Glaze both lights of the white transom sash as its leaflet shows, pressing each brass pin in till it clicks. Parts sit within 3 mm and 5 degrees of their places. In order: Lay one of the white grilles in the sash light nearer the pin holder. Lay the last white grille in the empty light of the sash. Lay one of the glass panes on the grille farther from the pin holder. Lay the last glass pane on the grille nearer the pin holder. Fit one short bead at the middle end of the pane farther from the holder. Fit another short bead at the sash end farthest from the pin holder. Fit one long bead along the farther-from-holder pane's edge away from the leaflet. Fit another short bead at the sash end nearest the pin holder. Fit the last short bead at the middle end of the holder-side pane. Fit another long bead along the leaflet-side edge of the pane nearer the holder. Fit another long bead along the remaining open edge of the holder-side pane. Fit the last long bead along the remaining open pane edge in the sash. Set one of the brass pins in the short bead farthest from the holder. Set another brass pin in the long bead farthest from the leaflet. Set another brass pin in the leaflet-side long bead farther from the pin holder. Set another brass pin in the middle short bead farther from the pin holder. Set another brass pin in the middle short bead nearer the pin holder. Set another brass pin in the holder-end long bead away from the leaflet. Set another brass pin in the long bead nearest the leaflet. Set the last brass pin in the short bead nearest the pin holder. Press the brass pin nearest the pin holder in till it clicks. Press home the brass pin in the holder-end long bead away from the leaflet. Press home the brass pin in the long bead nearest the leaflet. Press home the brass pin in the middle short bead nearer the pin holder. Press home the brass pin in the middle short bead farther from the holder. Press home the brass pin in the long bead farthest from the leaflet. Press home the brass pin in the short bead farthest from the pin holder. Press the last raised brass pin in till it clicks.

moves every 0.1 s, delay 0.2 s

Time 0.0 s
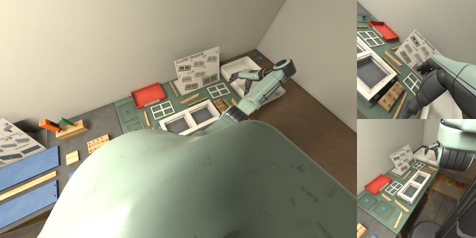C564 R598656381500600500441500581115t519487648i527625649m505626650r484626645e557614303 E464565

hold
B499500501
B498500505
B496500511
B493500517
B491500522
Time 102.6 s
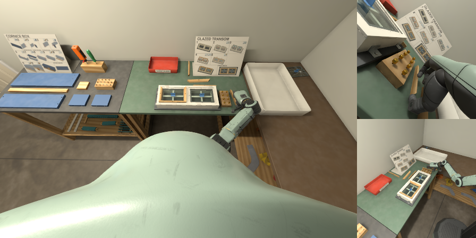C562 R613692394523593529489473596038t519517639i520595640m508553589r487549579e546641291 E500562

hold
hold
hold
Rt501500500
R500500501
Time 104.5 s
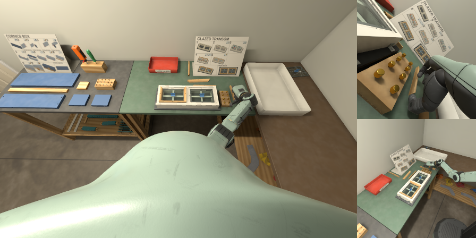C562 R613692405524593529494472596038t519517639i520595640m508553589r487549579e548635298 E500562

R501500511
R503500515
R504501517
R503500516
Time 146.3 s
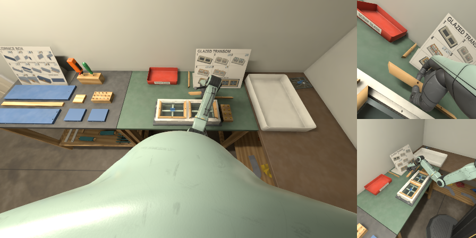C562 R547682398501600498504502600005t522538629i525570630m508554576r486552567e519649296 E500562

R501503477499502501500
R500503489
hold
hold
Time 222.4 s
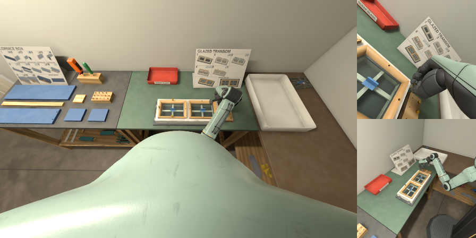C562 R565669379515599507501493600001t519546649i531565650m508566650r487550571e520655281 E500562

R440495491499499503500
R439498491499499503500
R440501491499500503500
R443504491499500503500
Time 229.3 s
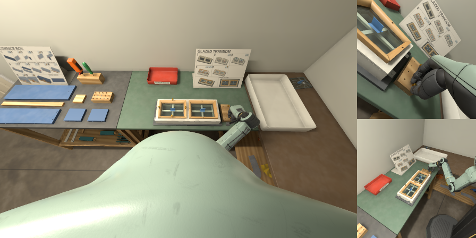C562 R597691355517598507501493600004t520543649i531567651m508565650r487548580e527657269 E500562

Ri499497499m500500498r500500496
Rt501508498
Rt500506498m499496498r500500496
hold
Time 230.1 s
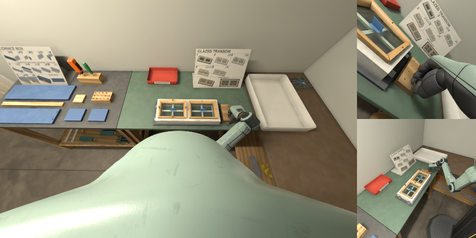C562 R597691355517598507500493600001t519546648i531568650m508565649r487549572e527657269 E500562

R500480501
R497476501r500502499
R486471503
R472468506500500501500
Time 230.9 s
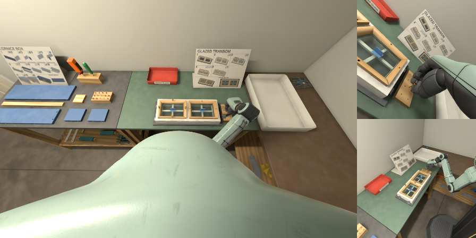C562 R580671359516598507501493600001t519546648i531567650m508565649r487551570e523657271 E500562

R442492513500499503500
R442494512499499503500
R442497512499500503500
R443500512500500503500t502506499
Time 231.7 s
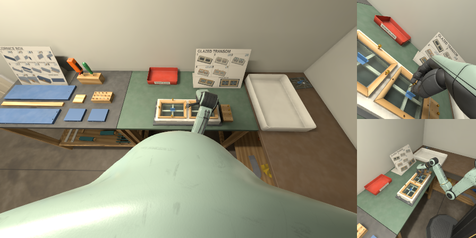C562 R531668370510599505502494600001t519546649i531567650m508565649r487551570e506661269 E500562

R491507502
R498502500t501504499i499496499m499500500r500499500
Rr500499501
hold
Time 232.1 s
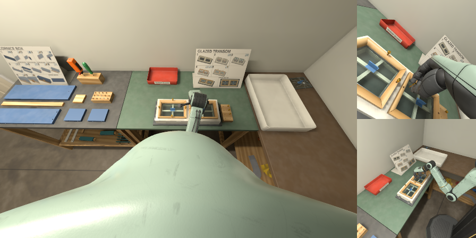C562 R525671371509599505501495600001t519546649i531568650m508565649r487551570e505661268 E500562

R499500500m500499500r500500502
R496501499499500500500
R493502499498501499500
R492504500
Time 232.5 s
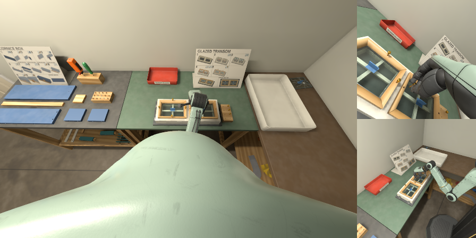C562 R524671371509600505501495600001t519546649i531568650m507565650r487550571e504661268 E500562

R494506500499500499500
R497507499
R499507500
R500506500
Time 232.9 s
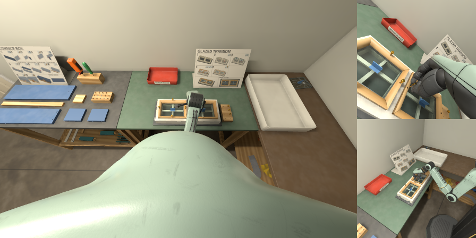C562 R521674370510599503501497600001t519546649i531568650m508565650r487551572e504661267 E500562

R500504500
R500504500
R500504500
hold
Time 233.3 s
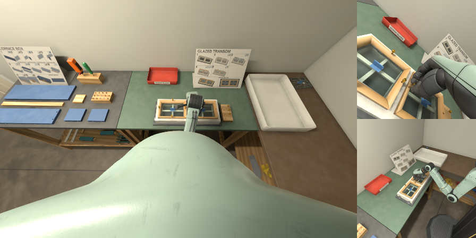C562 R521676371510599503501497600001t519546649i531568650m508565650r487551572e503661266 E500562

hold
hold
R499502501t502507498i499494498r500500499
R498505501r500500498
R499505501t502508497i498493498m500498499r500501497
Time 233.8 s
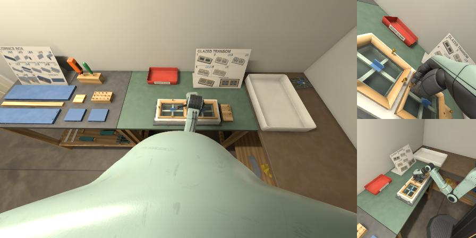C562 R521676371510599503501497600001t519546649i531567650m508565650r487551572e503662265 E500562

R500505500
R500506500t502508498m500497499r500501498
R500506500499500500500t502507498i499494498m500498499
Rt501502500i500498500m500499500r500500501
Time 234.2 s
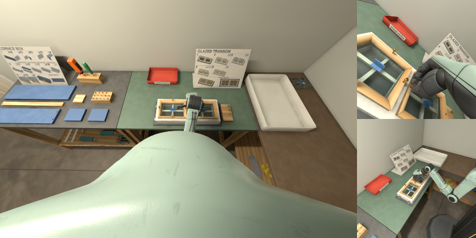C562 R521678371510599503501496600000t519547648i531567650m508564649r487552569e503662265 E500562

Rt500500499i500501500m500501500
Rt500499500
Ri500501500m500502500
Rt500499500i500501500m500502500
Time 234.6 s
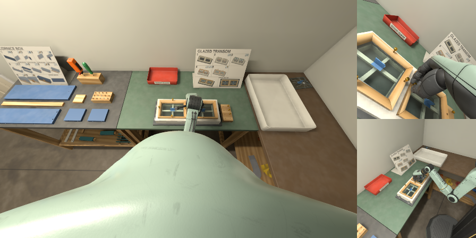C562 R521679371510599503501497600002t519546648i531568651m507565650r487552569e503662265 E500562

Rt500497500i500503500m500504500
Ri500504499m500505500
hold
hold
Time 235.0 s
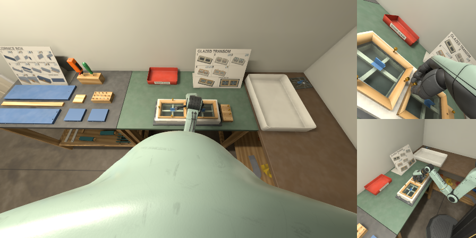C562 R521679371510599503501497600008t519543649i531571650m507569649r487552569e503662265 E500562

R500498500t501498500m500502500r500498504
R500490500t501494500i500503500m500505500r500498506
R502482500r500499506
R513480499t500496500r500499506
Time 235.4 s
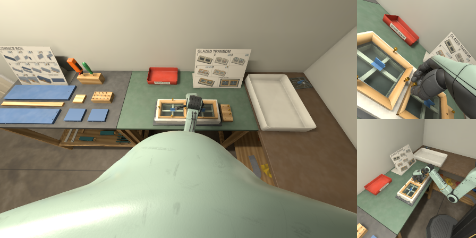C562 R521677371510599503501497600013t519541649i531574650m507573649r487550573e503662265 E500562

R526483498500500499500
R543488497501500499500m501500500r500499503
R556493495501500499500
R562498494501500498500
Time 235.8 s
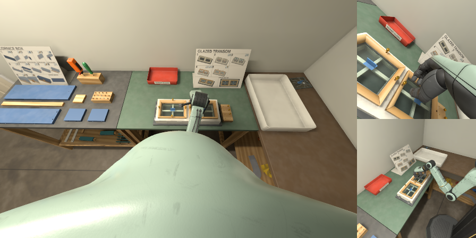C562 R536670370511599504501496600020t520537649i531576650m508576649r487549579e507660270 E500562

R562501495
R562504495501500498500
R562506495501500497500
R562509494501500497500
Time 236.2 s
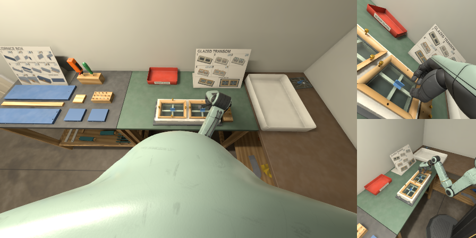C562 R560670368513599505501495600020t520537649i531576650m508576649r487548579e516658273 E500562

R561512495
R558517495501501498500
R552520496501501497500
R536521497
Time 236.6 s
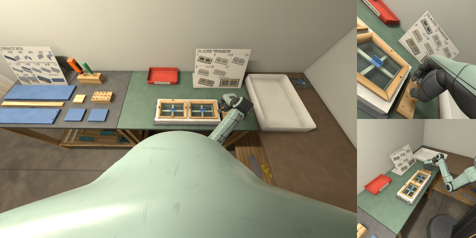C562 R586676365515599506500494600020t520537649i531576650m508575649r487548580e527655276 E500562

R519519498
R506511499
hold
R499500500
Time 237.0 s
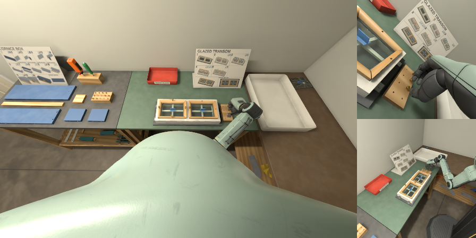C562 R597683364516598507501493600020t520537649i531576650m508575649r487548580e531654276 E500562

hold
R500502501
R500507501500499499500
R500512500
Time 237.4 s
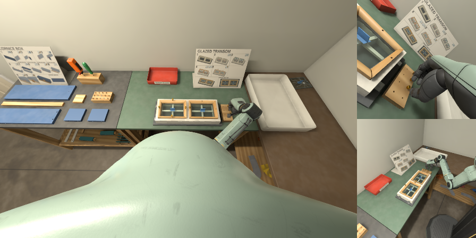C562 R597683364517598507501493600020t520537649i531576650m508575649r487548580e531654276 E500562

R500514500
R500514500t500501500i499498500m500499500
R500512500t500505500i499495500m500496500
R500509500i500495500
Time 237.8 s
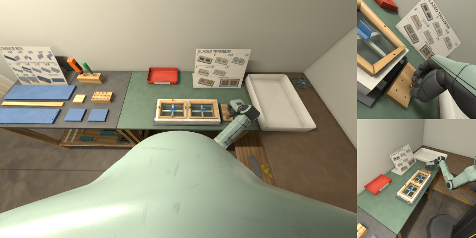C562 R597689364518598507500493600019t520537649i531575650m508575649r487548580e530654275 E500562

Rt500504500i500495500m500496500
Rt500504500i500495500m500496500
R500501500t500504500i500495500m500496500
Rt500504500i500495500m500496500
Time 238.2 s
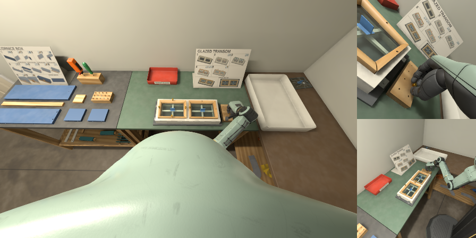C562 R598691364518598507500493600009t519542649i531569650m508570649r487548580e530655274 E500562

Rt500505500i500494500m500495500
Rt500502499i500499499m499500500
Rt501505498i499498499m499499499r500500498
Rt501507497i499498498m500498498r500500496
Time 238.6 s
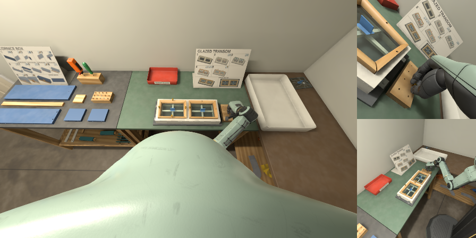C562 R598691364518598507500493600003t519544649i531565651m508567650r487548580e530655274 E500562

R500501500i499497499
Rm500497499r500500496
Rr500500497
Rr500500497
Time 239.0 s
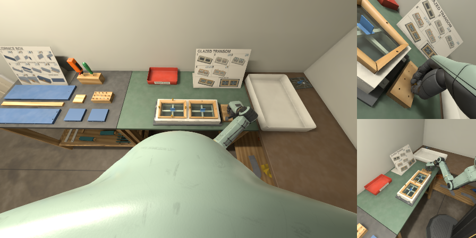C562 R597692364518598507500493600002t519546648i531565650m508568649r487549575e530655274 E500562

R500500500t500505499r500501497
R500493500
R500485500
R499479500r500501498
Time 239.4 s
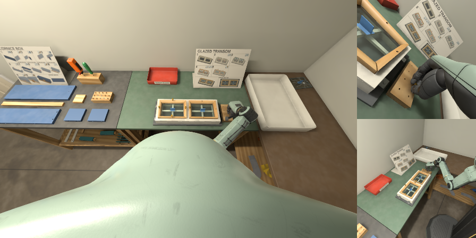C562 R597691364518598507500493600002t519545648i531565650m508567650r487549571e530655274 E500562

R495476499
R481472497500500501500
R466471494500500502500
R453476492499500503500
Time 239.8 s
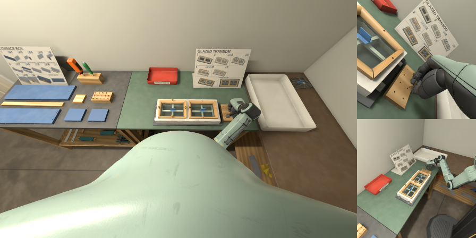C562 R594680363517598507500493600002t519545648i531565650m508567650r487550569e529655275 E500562

R444481491499500503500
R441487490499500504500
R441492490499500504500
R442496490499500504500
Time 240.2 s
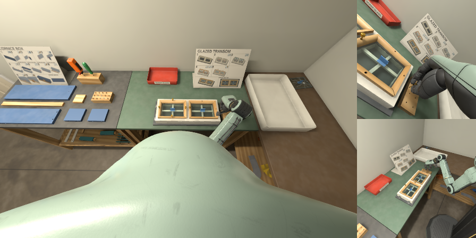C562 R571671360514599507501493600002t519545648i531565650m508567650r487550569e519659270 E500562

R446498491499500504500
R458502493499499503500
R472504495
R487503498500500502500
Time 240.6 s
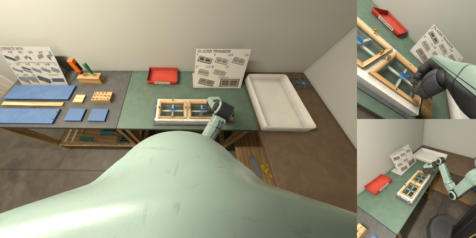C562 R549670356510599506501494600002t519545648i531565650m508567650r487550569e509662262 E500562

R496501499
hold
hold
R500501497499499500500
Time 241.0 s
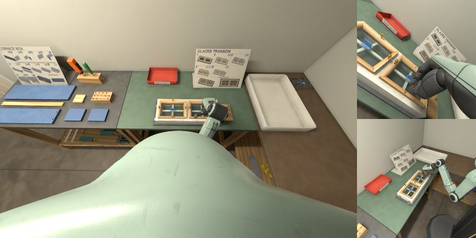C562 R545671355509599506501494600002t519545648i531565650m508567650r487550569e507662260 E500562

R500503493
R500505492499500499500
R500506494
R499506497
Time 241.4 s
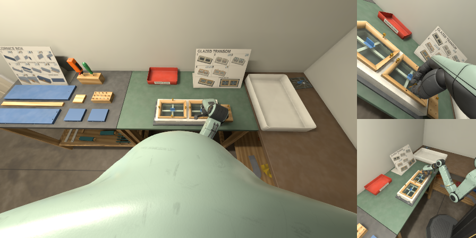C562 R545672353509599505500495600002t519545648i531565650m508567650r487550569e506662259 E500562

R500507499
R500506500
R500504500
R500503500
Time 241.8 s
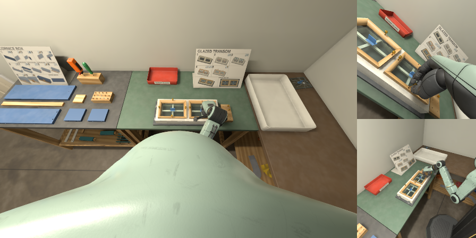C562 R545675352509599504501496600002t519545648i531565650m508567650r487550569e505663257 E500562

R500503500
R500502500
R500501500
hold
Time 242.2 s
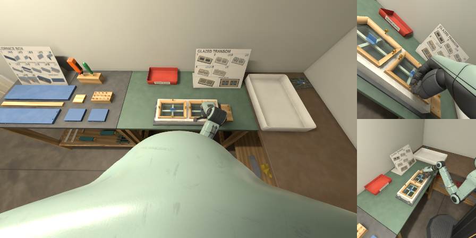C562 R545676352509599504501496600002t519545648i531565650m508567650r487550569e505663256 E500562

hold
R499503501t500506498i499496499m500496498r500501500
R499505501t500509497i499495498m500495497r500501499
R500505501
R500505500r500500499
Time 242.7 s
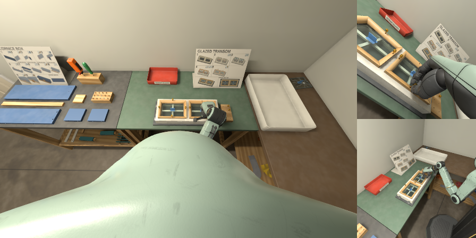C562 R545677352509599504501496600001t519546648i530565650m508567649r487551569e504663256 E500562

R500506500r500500499
R500506500t501507498i499497499m500496499
Rt500502500i500499500m500499500
Rt500499500i500501500m500500499r500500501
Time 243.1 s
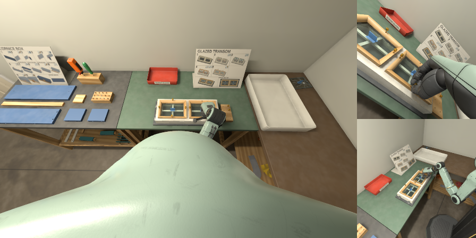C562 R545679353509599504501495600001t519546648i531564649m508567649r487551568e504663255 E500562

Rm500501500
Rt500499500i500501500m500501500
Ri500501500m500501500
Rt500499500i500502500m500502500
Rt500499500i500502500m500502500
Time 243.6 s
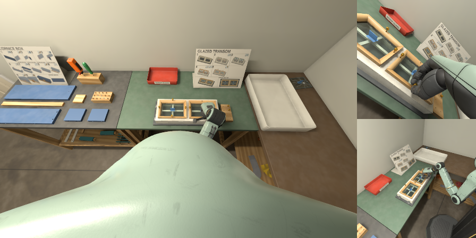C562 R545679352509599504501496600004t519544649i531566650m508569649r487551569e504663255 E500562

R500498500
R500491500t500496500i500505500m500504500r500500501
R501485501t501494500i500508500m500505500r500498505
R508486503m500504501r500497508
R518490507500500499500r500498508
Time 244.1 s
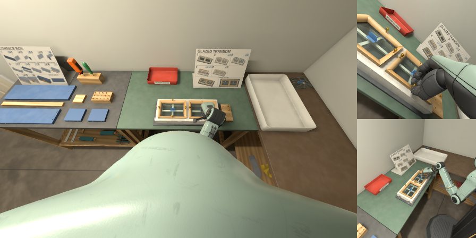C562 R545676353509599505501495600013t519540648i531571650m508573649r487551570e505663257 E500562

R532495513
R543500518500500498500t500499500m500501500r500500503
R551503521501500497500
R554504522501500497500
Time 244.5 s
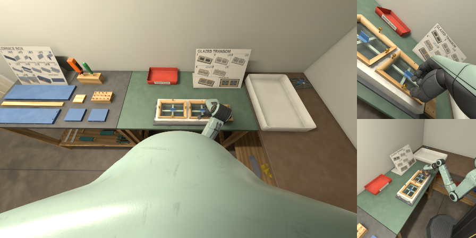C562 R558673358511599504500495600019t519537648i531575650m508575650r487549578e512661265 E500562

R554506522501500497500
R554508522502500497500
R551512520502500497500
R546514518501500497500
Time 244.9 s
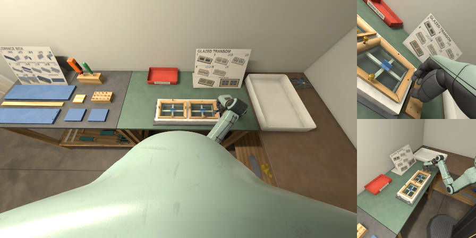C562 R582676367514599506500494600020t519537648i531575650m508576650r487548579e525655276 E500562

R533515513
R519514508501500498500
R507509504
R501502501
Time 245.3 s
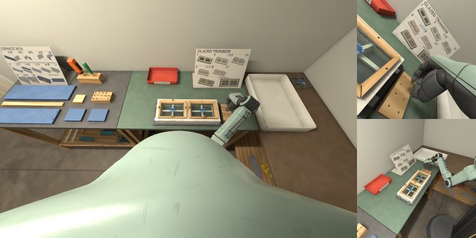C562 R597683373516599506499494600020t519537648i531575650m508576650r487548579e534651281 E500562

R499500500501501499500
hold
hold
R500506502
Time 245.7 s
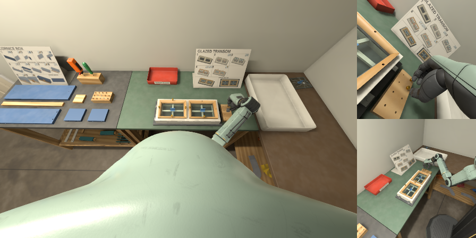C562 R598683373517598507500493600020t519537648i531575650m508576650r487548579e533651281 E500562

R500513503
R499515502
R499514501t500501500i500499500m500499500
R500512500t500504500i500496500m500495500
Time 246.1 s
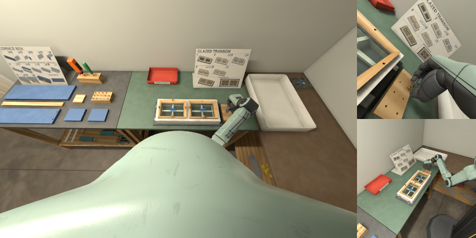C562 R598687374517598507500493600020t519537648i531575650m508576650r487548579e533651281 E500562

R500509500
R500505500t500504500i500496500m500495500
Rt500504500i500496500m500495500
Rt500504500i500496500m500495500
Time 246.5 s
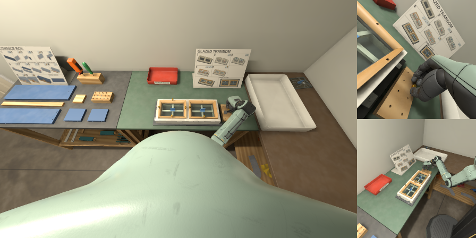C562 R597691374517598507500493600012t519540648i531572650m508571650r487548579e532652281 E500562

Rt500504500i500495500m500495500
Rt500504500i500495500m500495500
R500501500t501500500i500495500m500495500
Rt501502499i499499499m500499499
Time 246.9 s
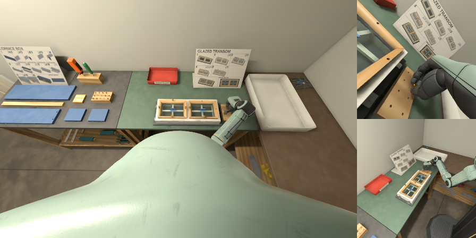C562 R597691374517598507500493600004t519543649i531567650m508566650r487548579e532652281 E500562

Rt501507498i499499499m499499498r500500498
Rt501508498i499499499r500500496
Rm500498499
Ri499497499r500500496
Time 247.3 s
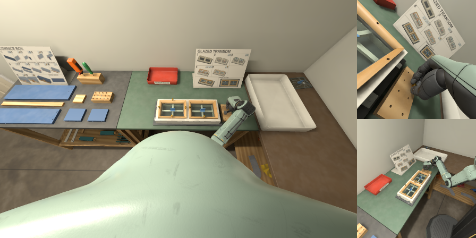C562 R597692374517598507500493600003t519544649i531566650m508564649r487548578e532652280 E500562

Rr500500497
R500499500r500500497
R500493500r500501497
R500485501t500504499
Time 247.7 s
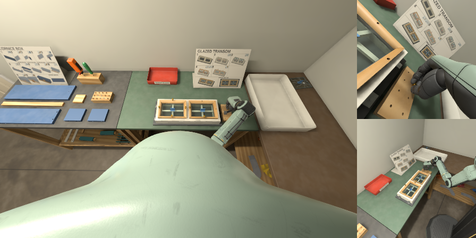C562 R597692374517598507500493600002t519545648i530567650m508564649r487549573e532652280 E500562

R499479501t500503499i500497499m500499500r500502498
R495476501r500501500
R481472505500500501500t500504499
R466470510499500502500
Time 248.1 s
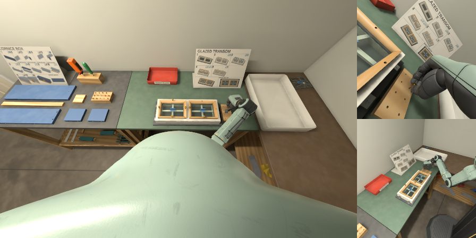C562 R597685374518598507500493600002t519544649i531566650m508564650r487550570e533651281 E500562

R453475514499500502500t500505499m499498499
R445482516499500503500t501506499i499497499
R442488516499500504500t501506498i499496499m500497499r500500499
R442491516
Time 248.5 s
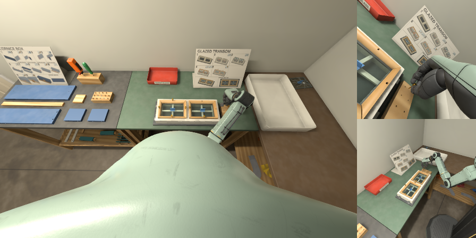C562 R577672380515599506501493600002t519545649i531566650m508564650r487550571e527652284 E500562

R443495516500499503500
R448498514500499504500r500500499
R460501511
R474503508500500502500
